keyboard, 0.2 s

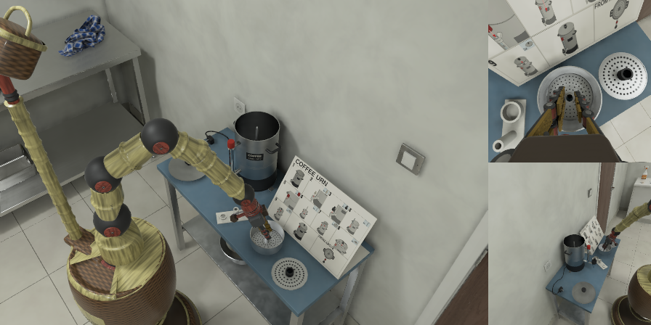R 90 1485 1039, 34 94 6, 20 0 -98, 20. Base. Camera 1557, 0 72 69, 100 0 0

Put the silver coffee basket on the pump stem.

> a1 r36 w2 x19
